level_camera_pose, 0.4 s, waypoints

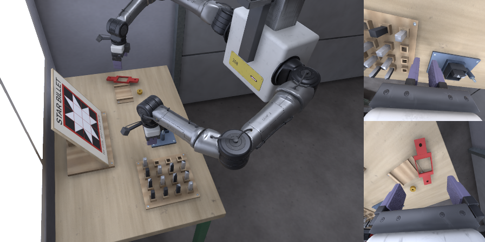R -237 895 1179, 0 100 0, 11 0 99, 94. L -59 926 726, 0 100 0, -28 0 96, 23. Camera 1034, 5 75 66, 100 -7 0
R441724545500600500511500599094 L485732431500600500472500596023

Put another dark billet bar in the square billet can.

L484733406500600500472500596023
